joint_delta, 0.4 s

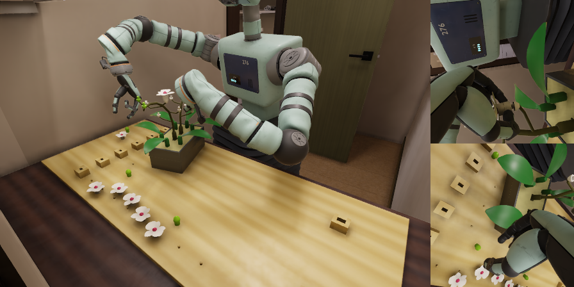R joints 113 45 -91 82 142 -83 -99, 573 -46 198, 62 19 -76, -78 19 -59, 17, tips 13 19 105, 12 61 105, 6 36 62. L joints 55 43 -29 114 152 -99 -76, 366 34 189, 9 -74 -67, 96 24 -13, 6, tips 14 -21 91, 16 -43 92, 5 -37 54. Torso joints 209. Base. Camera 759 692 474, -52 -70 -49, -80 61 -3

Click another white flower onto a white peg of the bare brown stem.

R500500500500500500500501t500500500i500500500m500500500 L508503493511479498506494t499495499i502510493m500500500 B500500500
